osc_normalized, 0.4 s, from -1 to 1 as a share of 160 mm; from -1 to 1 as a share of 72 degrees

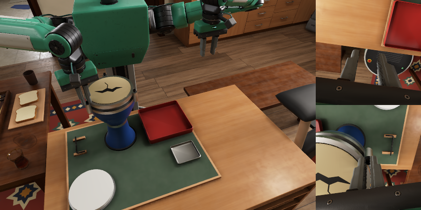R 539 -118 296, 0 0 -100, 30 -95 0, 8. L 422 350 334, 0 1 -100, 7 -100 -1, 32. Base. Camera 1113 7 753, -72 14 -68, 23 97 -4

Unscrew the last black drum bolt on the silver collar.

[-0.001, -0.001, 0.002, 0.002, -0.003, 0.664, 1.00, 0.000, 0.000, 0.000, 0.000, 0.000, 0.000, 0.42, 0.000, 0.000, 0.000]
